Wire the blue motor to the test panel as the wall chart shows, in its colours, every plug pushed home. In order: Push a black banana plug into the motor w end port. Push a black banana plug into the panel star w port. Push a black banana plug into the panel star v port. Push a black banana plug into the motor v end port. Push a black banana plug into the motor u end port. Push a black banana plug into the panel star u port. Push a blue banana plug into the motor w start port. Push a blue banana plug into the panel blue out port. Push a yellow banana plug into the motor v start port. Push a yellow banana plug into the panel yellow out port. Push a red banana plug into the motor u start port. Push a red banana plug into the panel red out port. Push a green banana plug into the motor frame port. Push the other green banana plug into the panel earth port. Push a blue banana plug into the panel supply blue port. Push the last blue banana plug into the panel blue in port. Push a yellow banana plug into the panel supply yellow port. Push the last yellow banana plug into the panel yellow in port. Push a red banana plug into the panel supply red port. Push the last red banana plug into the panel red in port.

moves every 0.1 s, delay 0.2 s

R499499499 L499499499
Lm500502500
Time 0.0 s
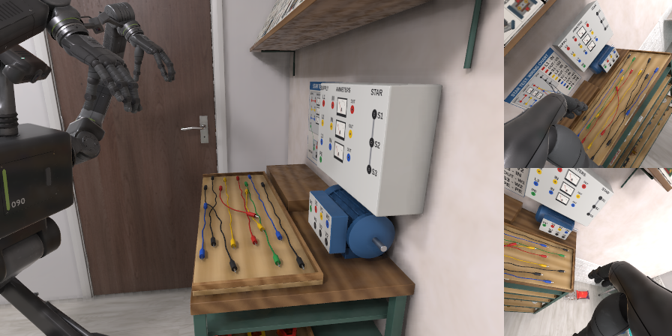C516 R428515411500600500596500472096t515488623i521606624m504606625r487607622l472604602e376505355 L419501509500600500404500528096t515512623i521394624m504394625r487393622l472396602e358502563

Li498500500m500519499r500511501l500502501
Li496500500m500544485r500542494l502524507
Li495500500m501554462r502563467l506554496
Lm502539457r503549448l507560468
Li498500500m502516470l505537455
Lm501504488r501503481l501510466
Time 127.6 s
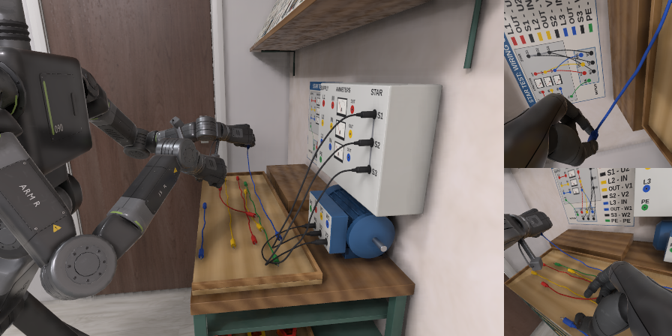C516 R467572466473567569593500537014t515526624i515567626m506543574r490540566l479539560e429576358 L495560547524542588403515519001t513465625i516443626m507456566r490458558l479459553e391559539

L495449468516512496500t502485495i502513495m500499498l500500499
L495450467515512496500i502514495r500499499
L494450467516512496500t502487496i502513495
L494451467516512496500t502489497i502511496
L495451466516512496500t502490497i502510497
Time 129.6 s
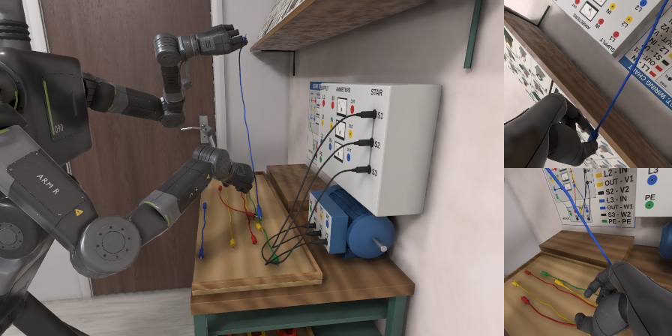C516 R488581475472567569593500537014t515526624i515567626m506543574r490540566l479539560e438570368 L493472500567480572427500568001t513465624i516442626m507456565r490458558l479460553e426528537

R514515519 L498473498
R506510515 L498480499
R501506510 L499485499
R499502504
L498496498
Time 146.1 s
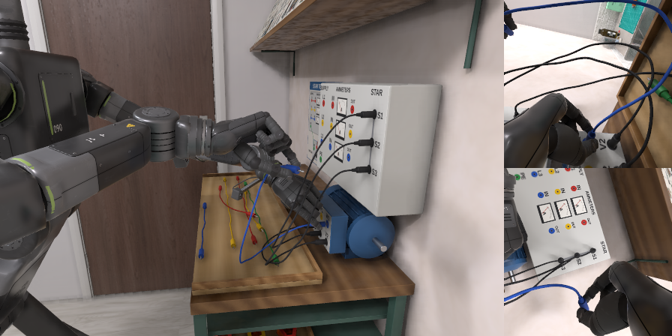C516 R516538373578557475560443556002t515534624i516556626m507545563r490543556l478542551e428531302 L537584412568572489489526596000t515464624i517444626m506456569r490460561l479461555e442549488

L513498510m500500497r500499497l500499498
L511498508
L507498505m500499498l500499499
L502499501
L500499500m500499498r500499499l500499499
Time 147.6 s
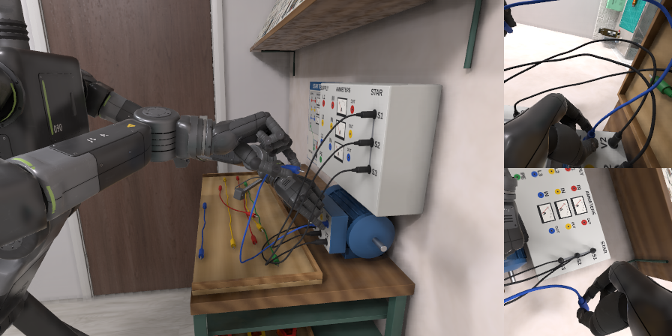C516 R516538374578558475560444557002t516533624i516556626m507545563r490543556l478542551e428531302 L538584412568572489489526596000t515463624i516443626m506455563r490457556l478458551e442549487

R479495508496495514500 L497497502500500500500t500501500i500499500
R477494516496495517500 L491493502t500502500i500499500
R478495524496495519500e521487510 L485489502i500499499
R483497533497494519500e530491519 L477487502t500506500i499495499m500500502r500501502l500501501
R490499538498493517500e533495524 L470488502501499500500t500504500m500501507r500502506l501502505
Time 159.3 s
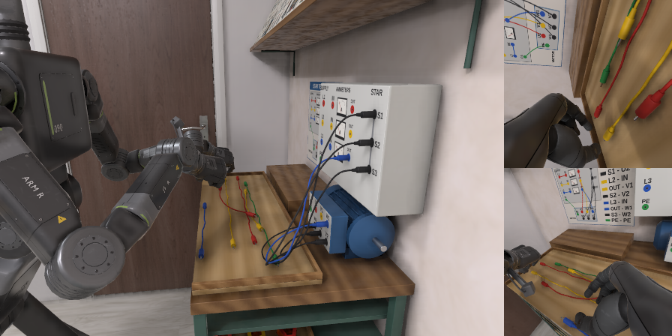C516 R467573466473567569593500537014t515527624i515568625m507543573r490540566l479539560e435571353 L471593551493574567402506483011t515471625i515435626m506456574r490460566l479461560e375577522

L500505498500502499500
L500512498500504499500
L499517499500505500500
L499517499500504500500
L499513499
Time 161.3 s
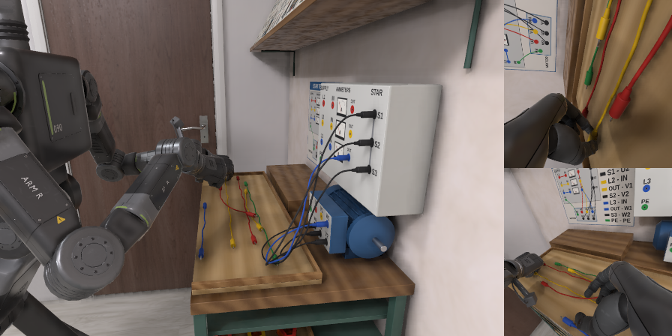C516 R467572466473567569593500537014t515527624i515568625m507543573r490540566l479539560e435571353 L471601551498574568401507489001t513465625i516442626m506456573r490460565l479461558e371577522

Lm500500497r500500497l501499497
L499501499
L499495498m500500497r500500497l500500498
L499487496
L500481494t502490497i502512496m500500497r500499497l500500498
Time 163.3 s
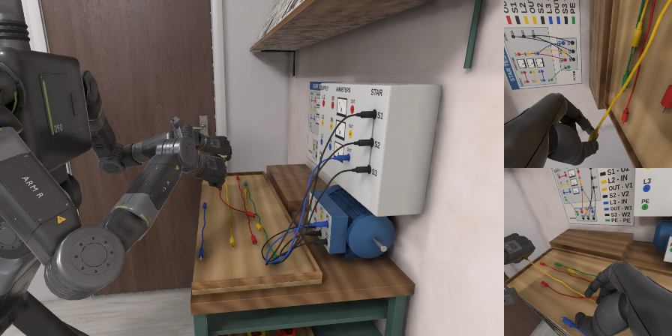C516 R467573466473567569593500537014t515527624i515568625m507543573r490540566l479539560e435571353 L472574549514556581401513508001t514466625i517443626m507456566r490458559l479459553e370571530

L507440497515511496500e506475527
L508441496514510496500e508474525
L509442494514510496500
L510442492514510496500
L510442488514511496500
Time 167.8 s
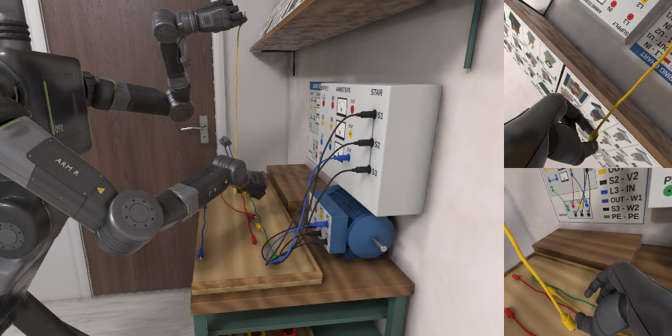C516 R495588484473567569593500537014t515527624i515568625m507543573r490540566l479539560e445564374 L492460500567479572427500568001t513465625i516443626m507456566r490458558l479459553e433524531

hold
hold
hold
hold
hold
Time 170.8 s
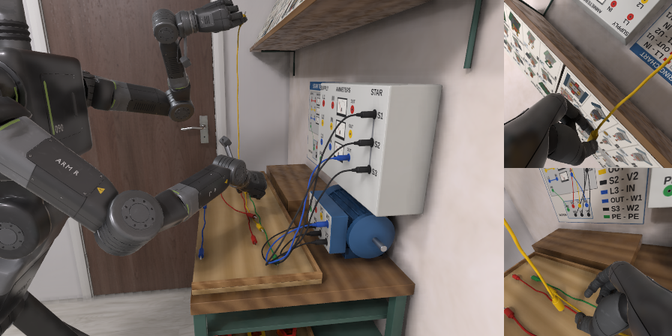C516 R495588484473567569593500537014t515527624i515568625m507543573r490540566l479539560e445564374 L492460500567479572427500568001t513465625i516443626m507456566r490458558l479459553e433524531

hold
hold
hold
hold
hold
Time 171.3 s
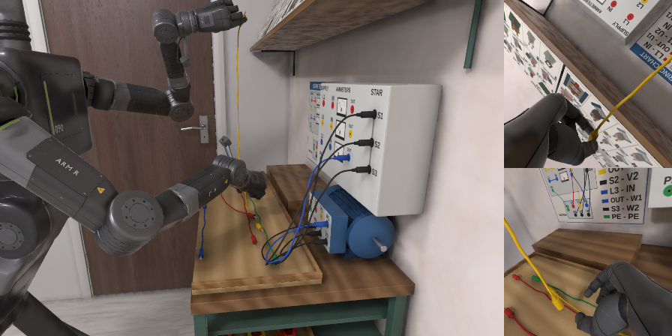C516 R495588484473567569593500537014t515527624i515568625m507543573r490540566l479539560e445564374 L492460500567479572427500568001t513465625i516443626m507456566r490458558l479459553e433524531

hold
hold
R494499509500500499500i500499500
R490499518499500498500t500505499i501495499m500501499r500500499l500500499
R486499525499500498500t500501500i500499500m500501501r500500501l501500500 L498499499
R487499525t500504499i500496499m499500500r500500499l500500499e500497519
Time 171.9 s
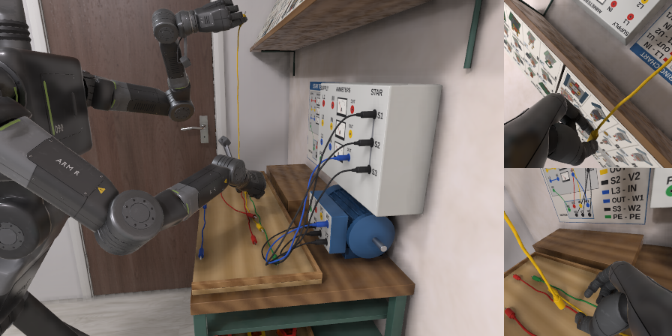C516 R493588487473568569593499537012t515528624i515566625m507543573r490540566l479539559e444564377 L493460500567479572427500568001t513465625i516443626m507456566r490458558l479459553e433524531

R490499520t500498501i500501501m500500501r500500501l500500501e503494513
R495499511t500501500i500498500r499500500l500501500e504493507
R497499504t500498501i500502501m500500501r500500501l500500501e502496503
R499498500500500499500
R499499499
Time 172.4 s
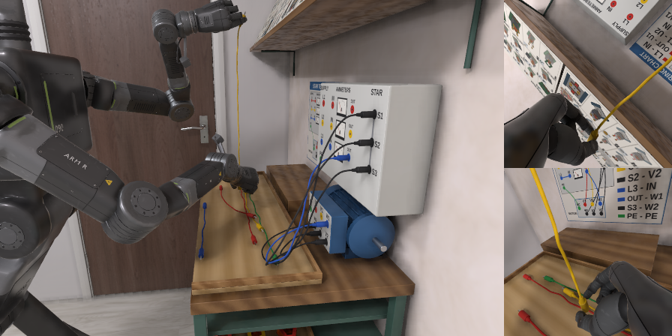C516 R489589496474568568593499537010t515529624i516565625m507543574r490540566l479539560e445562382 L492460500567479572427500568001t513465625i516443626m507456566r490458558l479459553e433523531

R499499499
hold
Rt500504500i500496500
Rt500506500i500494500
Ri500493500
Rt500505500i501493500
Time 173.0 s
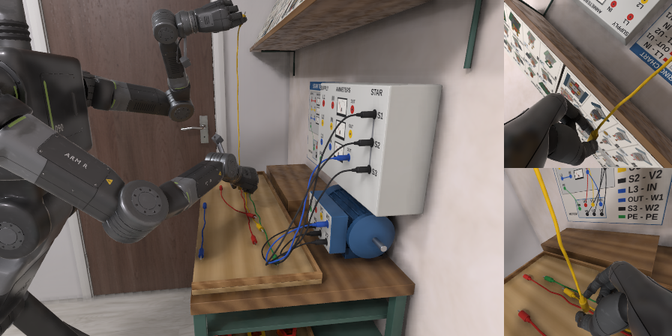C516 R489589496474569568593498537007t515531625i516563626m506543574r490540566l478539560e445562382 L492460500567479572427500568001t513465625i516443626m507456566r490458558l479459553e433524531

Rt500504500i501493500
Rt500501499i500497499
Rt500505498i500494497m500500499r500500499l501500499
Rt501510497i501490496m500500497r500500497l501500497
R499497499t501511497
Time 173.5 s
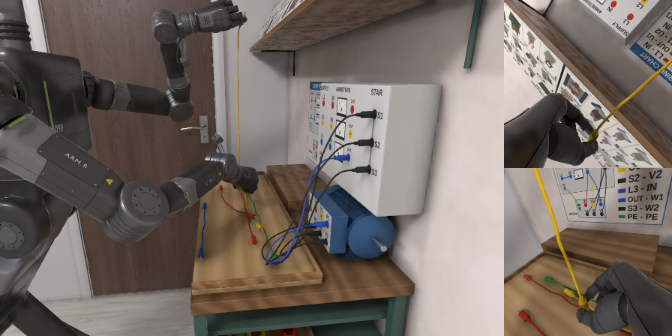C516 R489589496474569568593498537002t515533624i516557626m506543574r490540566l479539560e445562382 L492460500567479572427500568001t513465625i516443626m507456566r490458558l479459553e433524531

R499491499m500500497r500500497l501500497e506494498
R499484499m500500497r500500497l501500497e511488496
R499481499m500500497r500500497e511488496
R499481499m500500497r500500497l500500498
R499488498m500500497r500500497l500500498
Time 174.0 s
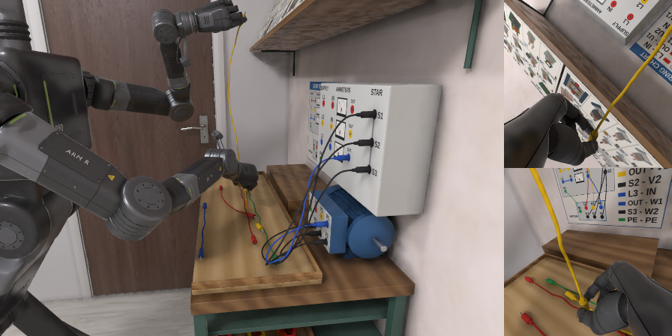C516 R489584496475568568593498537001t515534624i516557626m506544569r491540561l480539555e448559381 L492460500567479572427500568001t513465625i516443626m507456566r490458558l479459553e433523531

R500493499
Rm500500497r499501498l500501498
hold
Rm500500497
R498497497499500499500t502511496i502489496m500501498r500501499l500501499 L498501497499501501500
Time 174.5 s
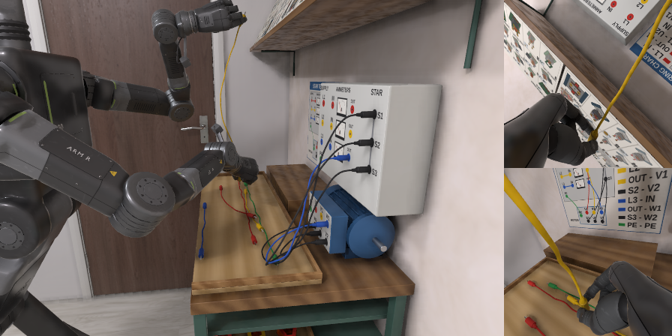C516 R489581496474569568593498537001t515534624i516557626m506544565r490541558l479540552e449558381 L492460500567479572427500568001t513465625i516443626m507456566r490458558l479459553e433524531

R498494493498500496500m500501498 L496505495498502503500
R498489487495500492500r500501499l500501499 L493511492497503505500
R497484481493499487500t501511497r500501499 L491519488496504508500
R496479474492498484500 L489526483495506510500
R496476468492497482500 L489531479494506511500
R497474463492496482500 L489535475494505512500t501490497r500501501
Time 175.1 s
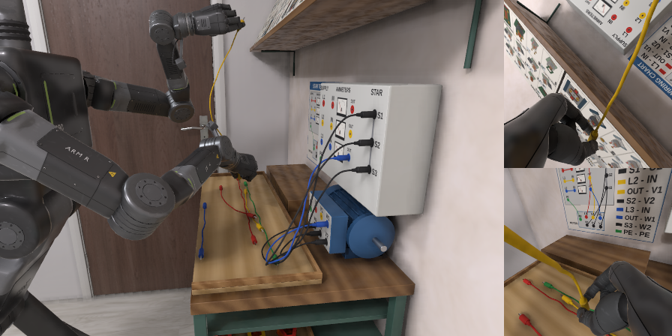C516 R489577490484576563592488538002t515534624i516557625m507545563r490542556l478541551e450557375 L490467497571488569430497572001t513465625i516443626m507456566r490458558l479459553e434526530

R498473459493496482500e508487461 L489539471494505512500t501489496i501510497r499500500
R498473455494496481500e506486457 L489543468494505512500t502488496i502511497m500500499r499500499l500499499
R498473453494496481500 L491545466494505512500t502487496i502512496m500500498r500499498
R499475453494497481500 L492544465494504512500t502489497r500499498
R500476452494497481500 L493544464494504512500t502490497i502510497m500500498l500500499
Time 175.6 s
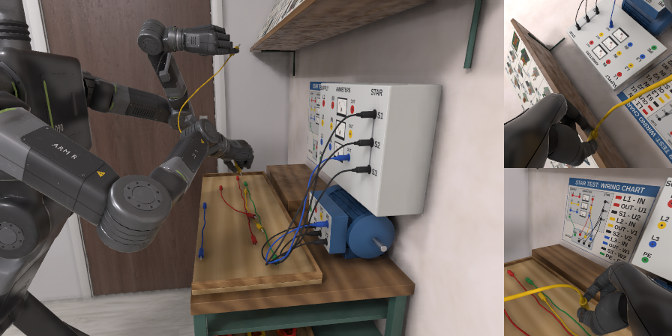C516 R489565470507585553582465546002t515534624i516557625m507545563r490542556l478541551e453552355 L486488483578510562439492579001t513465624i516442626m507456565r490458558l478459553e436534523

R501477451494498481500 L495545464493504513500t502492498i501507498m499500500
R501478451494499481500e489485454 L497545463493505512500m500500502r500501501l500501501
R502481451494500480500e486485454 L499545464493505512500r500501502
R502482451494501481500 L501544464493505512500l501501502
R503483451493504482500 L503545465492505512500
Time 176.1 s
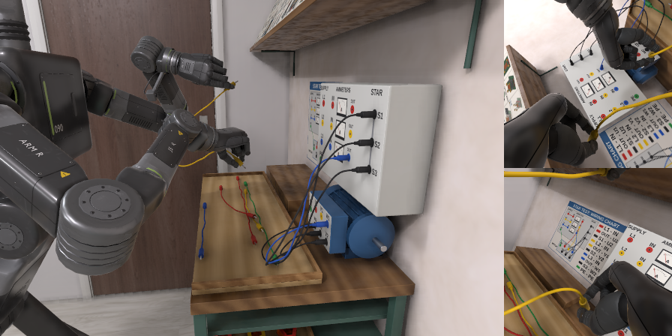C516 R491553446534583545565445553002t515534624i516557625m507545563r490542556l478541551e449545332 L484511465578533553447489584001t513465625i516443626m506456565r490458557l478459552e437546512

R505484452493506483500 L504544465492505511500
R506486452492509484500 L507545466492505510500
R507486453491511487500e481486472 L509544467492506510500t501491498i501508498m500500501
R509487453489513489500 L512545468491506509500
R511487454489514492500 L515545469490507508500t502490497i502510497e481525488
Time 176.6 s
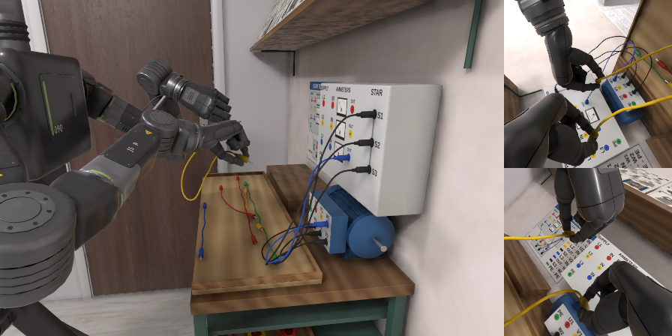C516 R495545421561573531552434555002t515534624i516557625m507545563r490542556l478541551e439540315 L487535447574554541456492589001t513465625i516443626m507455566r490458559l479460554e432558503

R514489455488515494500 L519545471489507506500t502489496i502511496m500500499r500500499l500499499
R516489456488516495500 L522543473489508504500t502488496i502512496m500500498r500499498
R519491460487515495500t502512496r500501500 L527542475489509502500t502487496i502513496m500500497l500499498
R520494466486514494500 L531541479489510501500t502485495i502514495r500499498
R521496474487512494500e504494501 L536539483489510500500
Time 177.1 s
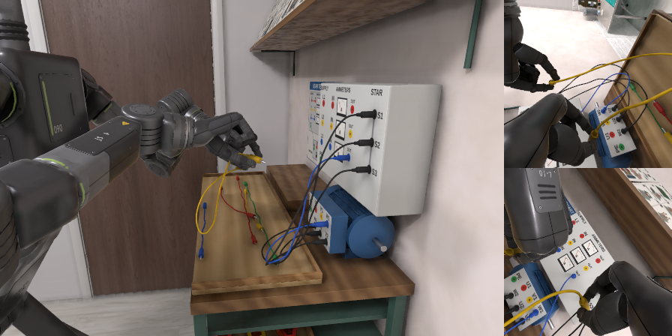C516 R503540396574567499557438554002t515534624i516557625m507545563r490542556l478541551e434533307 L496558431570568522467503594001t513465624i516443626m507455565r490457558l478459553e424568498

R520497483489508495500 L539535487489510500500t503486496m500500499
R518497490492505496500 L540529491490511500500
R513499494495503497500 L537523496490510501500
R508499497t502511497 L535517500492508501500
L532511503494506501500
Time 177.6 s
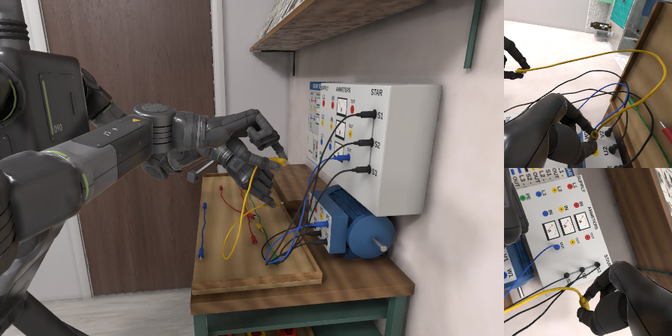C516 R514538385578559476560443556001t515535624i516557625m507545563r490543556l478541551e436532308 L514577422570571498484519597001t512465624i516443626m507455563r490457556l478459551e426566498

L529507503
L525504504498502500500
L519502502t503487496i502512496
L513499503t503488497i501510497
L507499502t503492498i501507498
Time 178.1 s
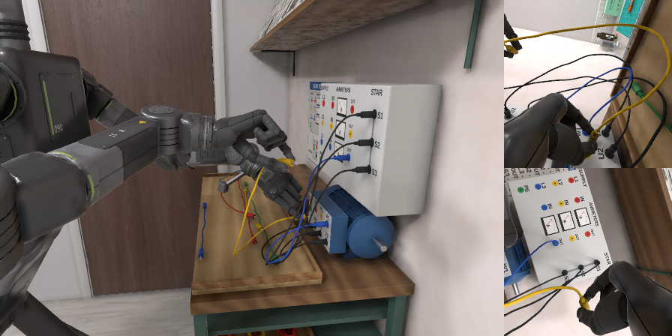C516 R515538384578558475560443556002t515534624i516557625m507545563r490543556l478541551e436532308 L529583422568572488491525596001t512465625i516443626m507455563r490457556l478459551e434559496

Li501507498m500500502r500501501l501500501
Lr500501502l501501502
L499498501m500500503r500501502
hold
hold
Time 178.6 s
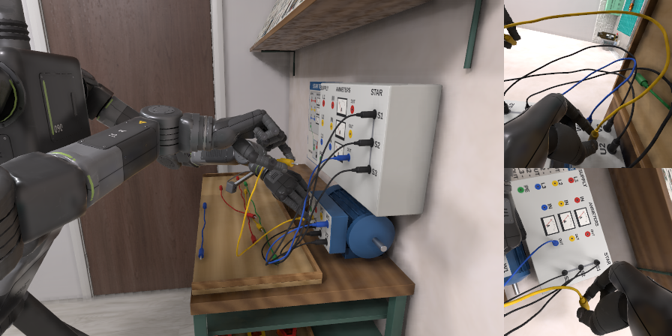C516 R515538384578558475560443556002t515534624i516557625m507545563r490543556l478541551e436532308 L532583422569572487491526596001t513465625i516442627m507455565r490458558l479459553e435558495

hold
R499499502
R499498503 L499499502
hold
hold
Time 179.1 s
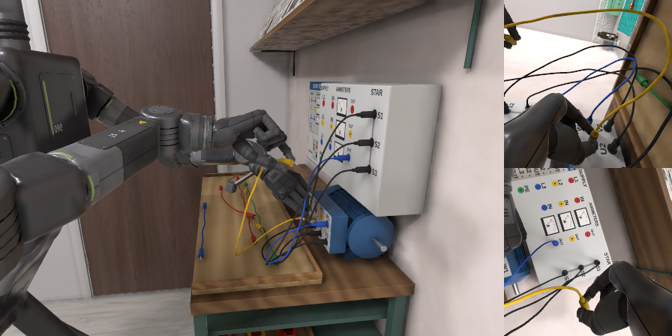C516 R515538384578558475560443556002t516534624i516557625m507545563r490543556l478541551e436532308 L532583422569572487491526596001t513465625i516442627m507455566r490458559l479460553e435558495

hold
R498499501
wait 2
L500498501500499500500
L502498501
L503498501
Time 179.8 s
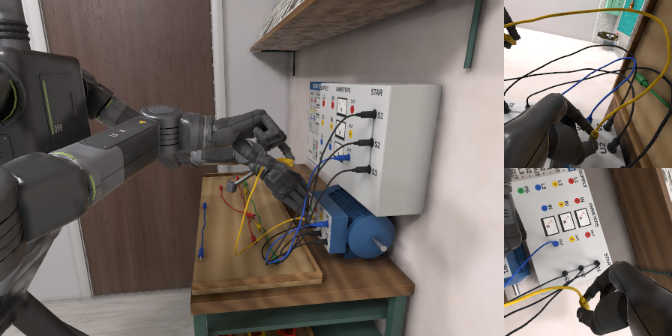C516 R515538384578558475560443556002t516534624i516557625m507545563r490543556l478541551e436532308 L532583423568572488490526596001t513465625i516442627m507455566r490458559l479460553e435558495

L504498502500500501500
L504498502
L505498502
L505499502t500492498r500500501l500500501
L504498502
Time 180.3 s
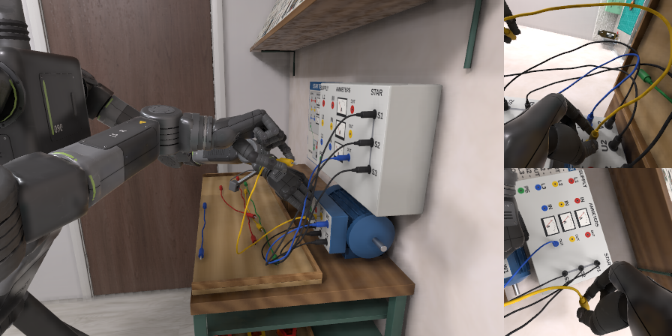C516 R515538384578558475560443556002t516534624i516557625m507545563r490543556l478541551e436532308 L535583423568573488490525596001t513465625i516442627m507455566r490458559l479460553e436556493

L504498502t500491497i501509497
Lt501490497i502510497m500500499r500500499l500500499
L501499501t501488496i502511496m500500498r500499498l500499498
Lt501487496i502512496
Li502513495m500500498r500499498l500499498
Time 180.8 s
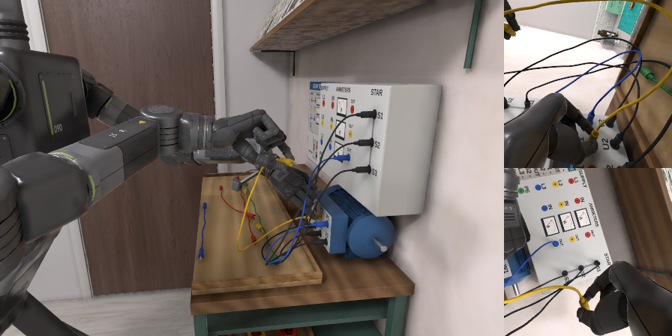C516 R515538384578558475560443556002t516534624i516557625m507545563r490543556l478541551e436532308 L536582423568573488490525596001t513465625i516443626m507455565r490458558l478459553e437556493

Lt501486495i502514495
hold
Lm500500499r499500499
Lt501486496
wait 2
Lt501487496i502513496
Lt500494498i501506498
L498499501t500501500i500500499
L497501500500499499500i500499500
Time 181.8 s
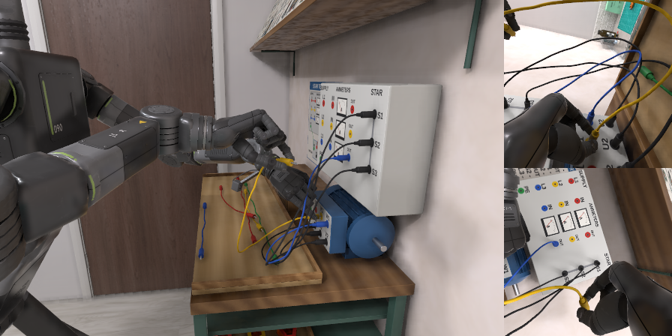C516 R515538384578558475560443556002t516534624i516557625m507545563r490543556l478541551e436532308 L536583423568573488490525596001t513465625i516443626m507455563r489457556l478458551e437556493

L496504500500498499500t500501500i500499500
L495503500t500502500i500498500
Lt501503500i500497500
Lt501504500i499495499m500500502r500501504l500501501
Lt502495500i500505500m499501511r501503510l501503509
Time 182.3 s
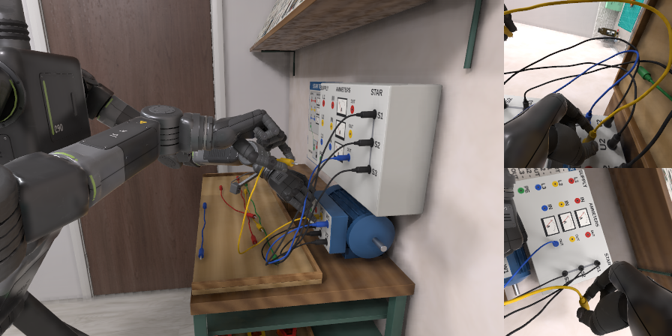C516 R515538384578558475560443556002t516534624i516557625m507545563r490543556l478541551e436532308 L535584423568572489488525596005t513467625i516440626m507455563r489457556l478458551e436557493

Lt502493500i501507500m499501511
Ll501501506
Lt501497499i501506498
Lt502483494i503519493m500500499r500499499l500499499
Lt504470486i506531484m500500497r500500497l501500497
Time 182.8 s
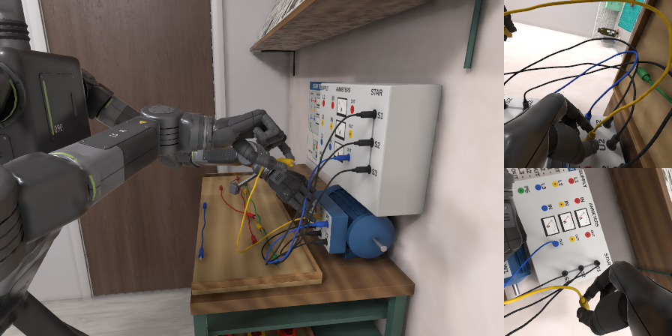C516 R515538384578558475560443556002t516534624i516557625m507545563r490543556l478541551e436532308 L535584423568572489488525596001t515465625i516441627m506456574r490460566l479461560e436557493

L500499501t505461479i508539477l501500497
L502498502m500500497r500500497l501500497
L505498503m500500497r500500497
L508497505m500500497l500500498
L511497507m500500497r500500497l500500498
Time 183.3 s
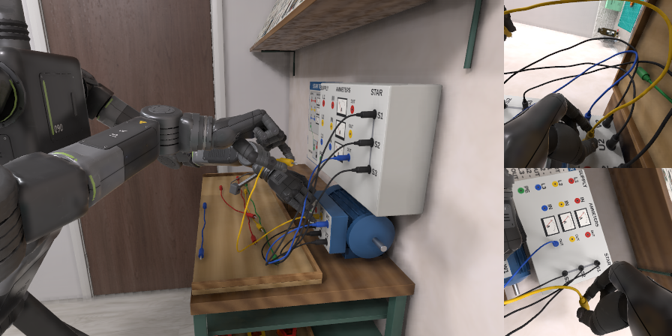C516 R515538384578558475560443556002t516534624i516557625m507545563r490543556l478541551e436532308 L535584423568572489488525596000t515463624i516443626m506456570r491460562l479461556e436557493

L512497508
L513498509t505464481m500500497r499500497l500499498
L511498508
L509498506m500500497r500499498l500499498
L505498503
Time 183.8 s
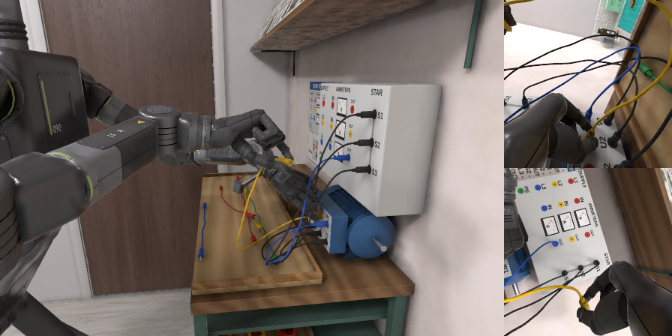C516 R515538384578557475560443556002t516534624i516557625m507545563r490543556l478541551e436532308 L537584423567573488489525596000t516462624i517443626m506456566r490460558l479460553e438555491

L500499500
L500499500m500499498r499498499l500499499
hold
hold
hold
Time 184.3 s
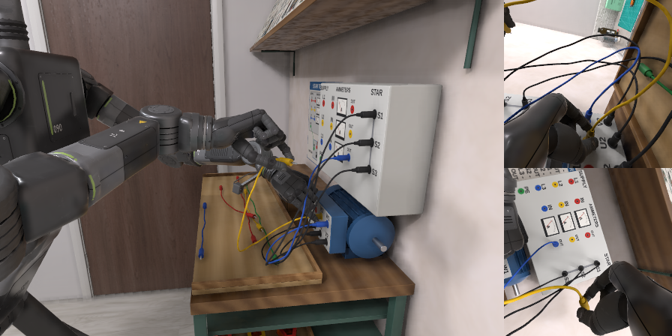C516 R515538385578558475560443556002t516534624i516557625m507545563r490543556l478541551e436532309 L537584423568572489488526596000t516462624i516443626m506455563r490458556l478459551e437556492

hold
hold
hold
R496498501499499502500 Lt503473488i505529486
R492497501497497505500 L500498502t501492497i501509497
R486494502496495510500 L499498502t500501500i500499500
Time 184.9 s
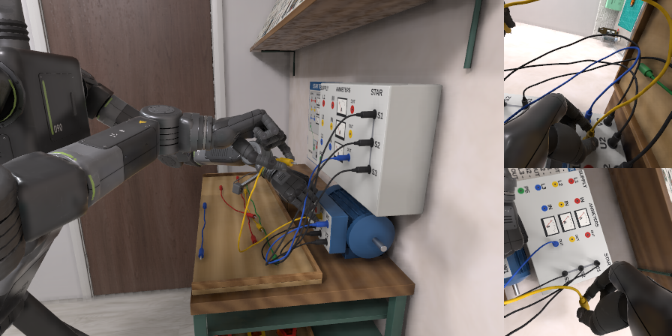C516 R515538384577558475560444556002t516534624i516557625m507545563r490543556l478541551e436531308 L537584423568572489488525596000t516463624i516443626m506455562r490458556l478459551e437556492

R481492505496494514500 L497497503500500500500t500501500i500499500
R478489511496495517500 L492493503t500501500i500499500
R478488518496496518500 L485488503t500501499i500499499
R483486526497495518500 L477487502t500505500i499495499m500500502r500501502l500501501
R490486531498493517500 L470488502501499500500t500506500i499494499m500501505r500500504l500501503
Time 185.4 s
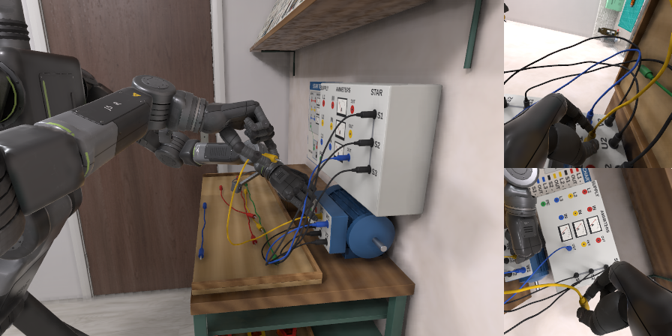C516 R506535388564573477566463565002t516534624i516557625m507545563r490543556l478541551e439524308 L534582423568572489488525596003t515465624i516440626m506455562r490458556l478459551e436557494

R500488533499489514500 L463488501502497498500i499496500m500503506r500501503l501502506
R509490533500486510500e519490519 L457486502504493496500t500502500m500500505r500501506
R516492530501483505500e513493514 L453483506506489494500i500501500m500500504
R520494528501482500500 L454477512507486492500m500499504r500501505l500500502e467529499
R524496525501481496500 L460472521508484491500m500500502r500500502l500500502e471524497
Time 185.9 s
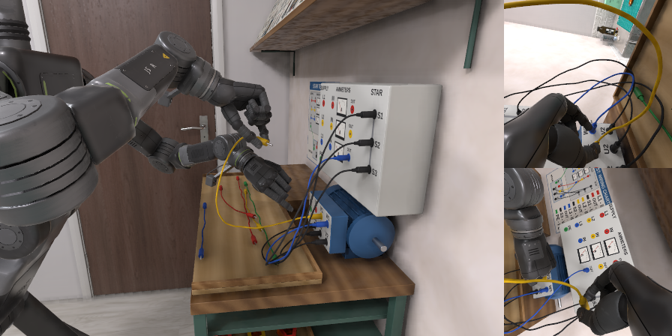C516 R507531403551585486558478578002t516534624i516557625m507545563r490543556l478541551e450518319 L516575425572569499481521596010t515471624i515435626m506456569r490459563l479461557e425566501

R527498523501481494500 L469469529508482490500m500500502r500500502e479516498
R530500520501481493500 L483468535509482490500m500500502l501500502e489507501
R532501518501481493500 L495469539509483491500m500500502e497501502
R534502515501481492500 L509471539509483491500m500500502
R534503512500482492500 L520474538510483491500
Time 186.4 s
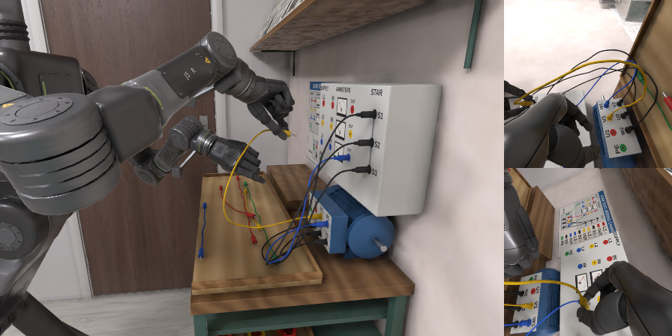C516 R521530415559580505528474592002t516534624i516557625m507545563r490543556l478541551e454519324 L503560440578555529458513590010t515471624i515435626m506457573r490460566l479461560e415573501

R533504509499482492500 L530478535510483490500
R532503506499482493500 L537482532509483490500
R528502504499484494500 L542488526509483490500e522485493
R523502504499488496500 L545492520509484490500e526481493
R519501504499493497500t502512496i501490496 L542497514509484490500e523484485
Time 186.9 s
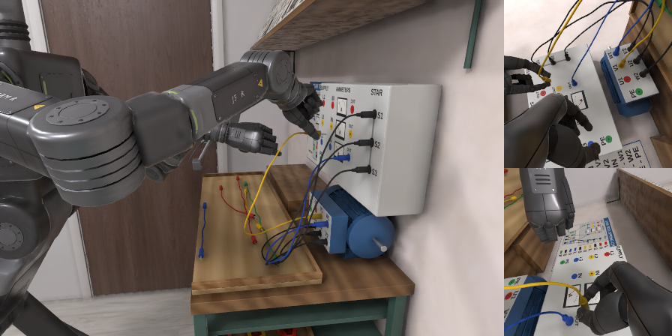C516 R538532420564574523496473596002t516534624i516557625m507545563r490543556l478541551e458521332 L519550458573536559435509575010t515471624i515435626m506457574r490460566l479461560e423569499

R517500503 L536500509508485491500e518489477
R513499502499499499500 L526502504507488493500
R509498501 L516502501505492495500
L507501500503496497500
hold
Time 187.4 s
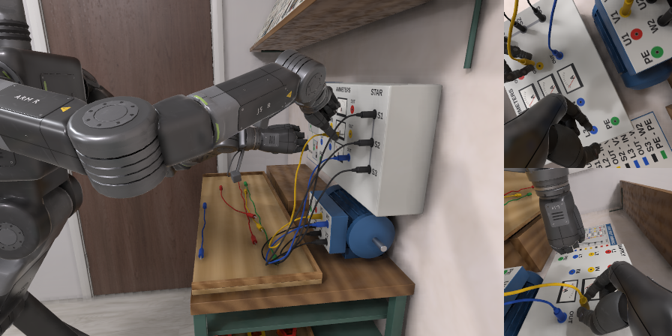C516 R546532422564572527489474596001t516535624i516557625m507545563r490543556l478541551e461521340 L535549463560519578420510560010t515471624i515435626m506457574r490460566l479461560e431563490

hold
R499499501
hold
L499499501
hold
R498499501
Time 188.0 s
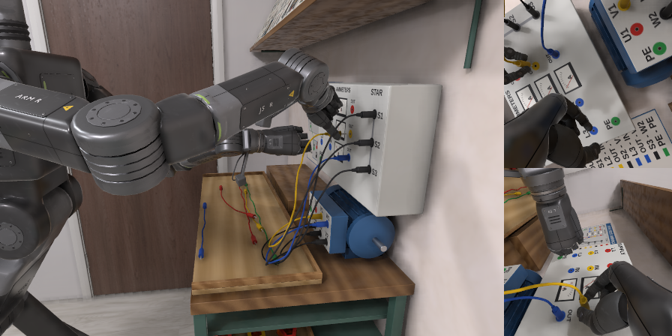C516 R547532422564572527489474596001t516535624i516557625m507545563r490543556l478541551e462521341 L535549463560517579420510559010t515471624i515435626m506457574r490460566l479461560e432563490

hold
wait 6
R500499501
R501499501500500499500
R503499501500501498500
R504499502
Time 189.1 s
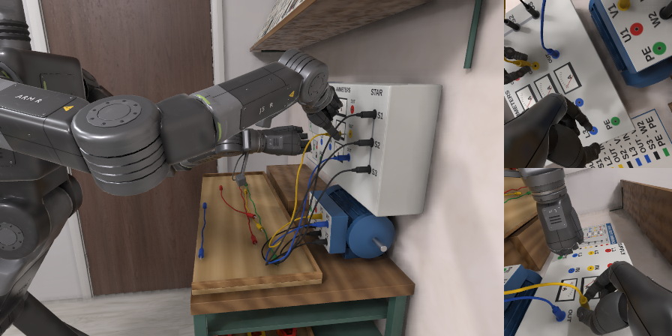C516 R547532422564572526489474596001t516535624i516557625m507545563r490543556l478541551e462521341 L535549463560517579420510559010t515471624i515435626m506457574r490460566l479461560e432563490

R504499502500501498500
R505498502
R505499501
R505498501
R505498501
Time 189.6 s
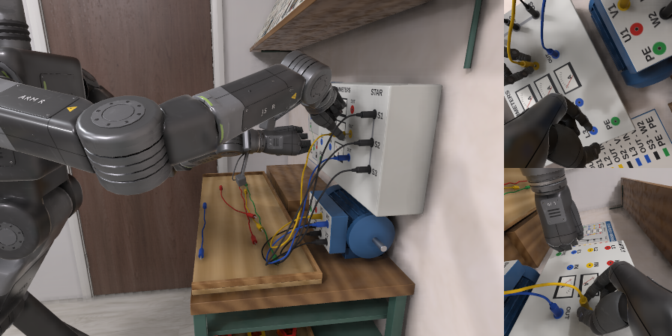C516 R550532422566571526490474596001t516535624i516558625m507545563r490543556l478541551e462521343 L535549463560517579420510559010t515471624i515435626m506457574r490460566l479461560e432563490

R504499501
Rt500510497
R501499500
hold
R501499500
